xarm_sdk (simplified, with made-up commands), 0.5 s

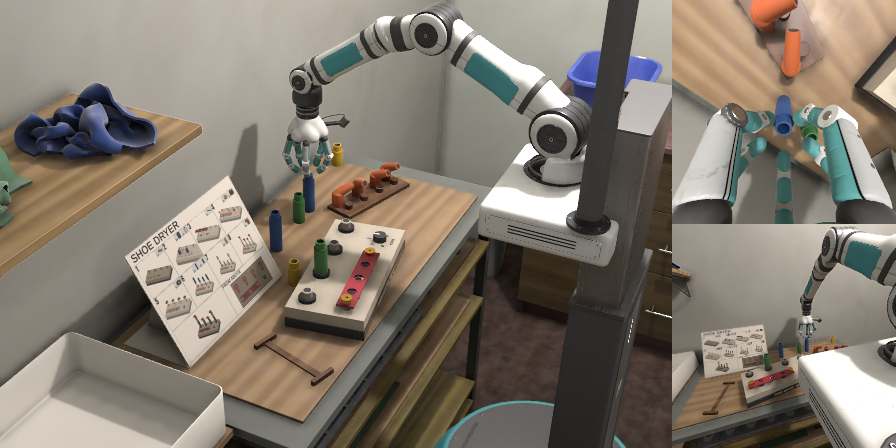R 729 -64 144, 0 0 -100, 23 97 0, 47, tips 0 -31 146, 30 -10 147, 18 26 146, -18 25 147, -29 -10 146. Base. Camera -364 1903 1370, 39 -75 -53, -89 -46 0
arm.set_servo_cartesian([729.0, -63.5, 144.4, 179.9, 0.0, 166.9])
arm.set_gripper_position(251)
arm.move_thumb(0.0, -31.2, 146.5)
arm.move_index(29.6, -9.9, 146.7)
arm.move_middle(18.4, 25.7, 146.3)
arm.move_ring(-18.2, 25.4, 146.9)
arm.move_little(-29.4, -9.5, 146.4)
base.move(0.0, 0.0, 0.0)

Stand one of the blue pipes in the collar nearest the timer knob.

arm.set_servo_cartesian([729.6, -63.8, 94.8, 179.9, 0.0, 166.9])
arm.set_gripper_position(166)
arm.move_thumb(0.0, -22.7, 146.5)
arm.move_index(21.6, -6.8, 146.8)
arm.move_middle(14.3, 20.5, 146.3)
arm.move_ring(-12.3, 17.0, 147.0)
arm.move_little(-22.4, -7.3, 146.5)
